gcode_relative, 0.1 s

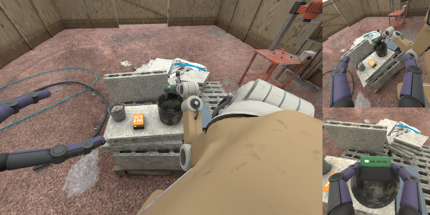R 401 -587 897, 65 -50 -57, -61 -79 0, 67, tips 0 -44 146, 0 40 146. L 294 -69 1182, 19 -91 -38, -96 -9 -26, 126, tips 0 75 146, 0 -74 147. Camera 73 -65 1353, 44 -55 -71, -78 -63 0

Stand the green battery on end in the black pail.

T1 G91 G1 X3.5 Y-3.1 Z-11.3 A1.9 B2.1 C0.1 S52.4
